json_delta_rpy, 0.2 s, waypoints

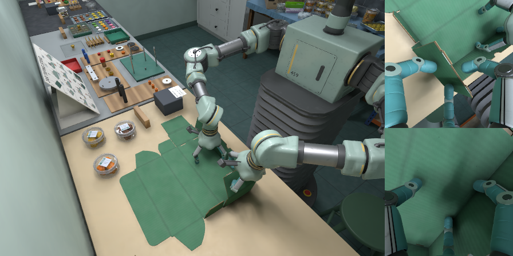R 501 -79 17, -1 0 -100, -100 7 1, 97, tips 0 -59 147, 46 28 147, -50 28 147. L 534 114 135, -2 -34 -94, -6 -94 34, 46, tips 0 31 133, 27 -15 133, -27 -16 133. Base. Camera 898 381 805, -40 -58 -72, -81 58 -2

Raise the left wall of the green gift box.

{"right": {"position": {"x": -0.5, "y": -4.7, "z": -1.8}, "rotation": {"roll": 0.1, "pitch": 0.2, "yaw": 0.4}, "grip": 0.71, "thumb": {"thumb_x": 0.0, "thumb_y": 5.3, "thumb_z": 0.6}, "index": {"index_x": 16.5, "index_y": 1.0, "index_z": -1.0}, "middle": {"middle_x": -0.3, "middle_y": -5.5, "middle_z": 0.9}}, "left": {"position": {"x": 5.4, "y": 58.2, "z": -11.7}, "rotation": {"roll": -0.1, "pitch": 0.2, "yaw": 0.0}, "thumb": {"thumb_x": 0.0, "thumb_y": 0.7, "thumb_z": -0.3}, "index": {"index_x": -0.2, "index_y": 0.0, "index_z": 0.0}, "middle": {"middle_x": 0.1, "middle_y": 0.5, "middle_z": -0.1}}}
